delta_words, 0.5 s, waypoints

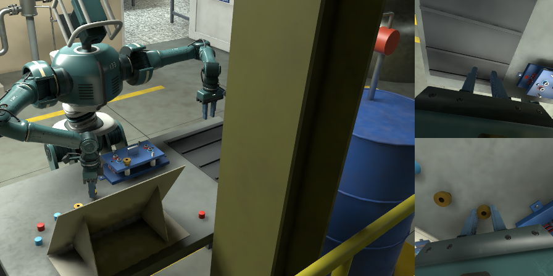R -364 1015 1318, 0 100 -1, -16 1 99, 29. L 57 873 1704, -1 100 0, -78 0 -63, 30. Base. Camera 1041, 3 50 87, 100 -6 0

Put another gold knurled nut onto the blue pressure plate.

R right 5 up 93 away 6 ccw 2 close 5 L right 0 B500500500
